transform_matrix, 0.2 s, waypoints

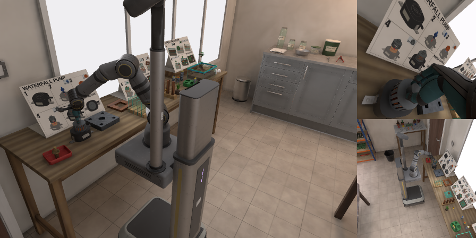R 490 150 109, 1 -2 -100, 84 -54 2, 18, tips 13 21 105, 18 51 106, 3 52 106. Base. Camera -546 783 770, 46 -74 -49, -83 -55 6
matrix: 0.536 0.844 0.009 0.490 0.844 -0.536 -0.024 0.150 -0.016 0.020 -1.000 0.109; gripper: 0.018; thumb: 0.013 0.021 0.105; index: 0.018 0.051 0.106; middle: 0.003 0.052 0.106
base: 0.000 0.000 0.000

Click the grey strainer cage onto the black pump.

matrix: 0.536 0.844 0.009 0.489 0.844 -0.536 -0.024 0.150 -0.015 0.021 -1.000 0.111; gripper: 0.020; thumb: 0.013 0.020 0.105; index: 0.018 0.053 0.106; middle: 0.002 0.054 0.106
